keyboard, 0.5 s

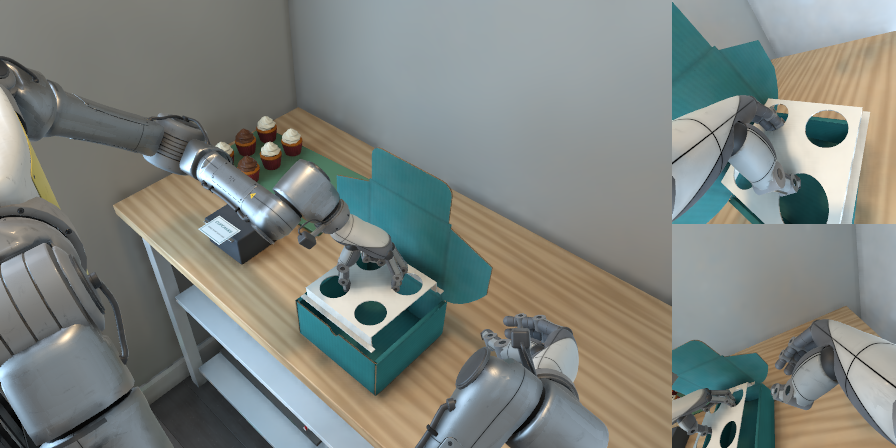R 203 655 492, -43 52 74, 90 14 42, 22, tips 15 32 134, 25 69 135, 6 70 135, -11 70 131. L 34 814 719, -1 99 -12, -100 -1 0, 62, tips 12 -11 134, 26 -90 135, 7 -89 135, -11 -45 64. Base. Camera 966, -2 67 74, 100 3 0

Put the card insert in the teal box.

L> f25 w12 k4 q2 j4 x15 thumb 0 -1 -1 ring 0 0 -1
